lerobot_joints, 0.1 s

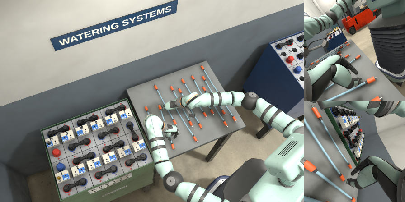R joints 79 25 -58 65 66 -58 9, 681 1 927, 39 -17 -91, 54 84 7, 5, tips 13 27 105, 13 51 105, 6 37 62. L joints 78 32 -52 52 149 -122 -25, 536 110 925, -26 13 -96, 32 95 5, 5, tips 12 -27 104, 13 -51 105, 6 -37 62. Torso joints 229. Base. Camera 272 565 2394, 30 -32 -90, -70 -71 2
{"right_j1.pos": 79.4, "right_j2.pos": 25.0, "right_j3.pos": -58.0, "right_j4.pos": 64.6, "right_j5.pos": 66.0, "right_j6.pos": -58.5, "right_j7.pos": 9.1, "right_grip.pos": 6, "right_thumb_x.pos": 12.6, "right_thumb_y.pos": 27.0, "right_thumb_z.pos": 104.5, "right_index_x.pos": 13.2, "right_index_y.pos": 51.4, "right_index_z.pos": 105.0, "right_middle_x.pos": 5.6, "right_middle_y.pos": 36.9, "right_middle_z.pos": 62.2, "left_j1.pos": 78.4, "left_j2.pos": 32.1, "left_j3.pos": -51.8, "left_j4.pos": 52.4, "left_j5.pos": 148.6, "left_j6.pos": -121.7, "left_j7.pos": -25.0, "left_grip.pos": 6, "left_thumb_x.pos": 12.4, "left_thumb_y.pos": -26.7, "left_thumb_z.pos": 104.1, "left_index_x.pos": 13.2, "left_index_y.pos": -51.4, "left_index_z.pos": 105.0, "left_middle_x.pos": 5.6, "left_middle_y.pos": -36.9, "left_middle_z.pos": 62.2, "t1.pos": 228.8, "forward.pos": 0.0, "left.pos": 0.0, "turn_left.pos": 0.0}

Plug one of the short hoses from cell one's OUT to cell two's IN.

{"right_j1.pos": 79.8, "right_j2.pos": 21.6, "right_j3.pos": -58.8, "right_j4.pos": 58.2, "right_j5.pos": 67.4, "right_j6.pos": -54.2, "right_j7.pos": 0.1, "right_grip.pos": 6, "right_thumb_x.pos": 12.6, "right_thumb_y.pos": 26.5, "right_thumb_z.pos": 105.2, "right_index_x.pos": 12.4, "right_index_y.pos": 51.9, "right_index_z.pos": 105.6, "right_middle_x.pos": 5.6, "right_middle_y.pos": 36.9, "right_middle_z.pos": 62.3, "left_j1.pos": 80.4, "left_j2.pos": 26.8, "left_j3.pos": -52.7, "left_j4.pos": 42.6, "left_j5.pos": 150.5, "left_j6.pos": -128.0, "left_j7.pos": -31.1, "left_grip.pos": 6, "left_thumb_x.pos": 12.4, "left_thumb_y.pos": -26.6, "left_thumb_z.pos": 104.1, "left_index_x.pos": 12.4, "left_index_y.pos": -51.9, "left_index_z.pos": 105.6, "left_middle_x.pos": 5.5, "left_middle_y.pos": -36.8, "left_middle_z.pos": 62.2, "t1.pos": 228.8, "forward.pos": 0.0, "left.pos": -0.2, "turn_left.pos": 0.0}
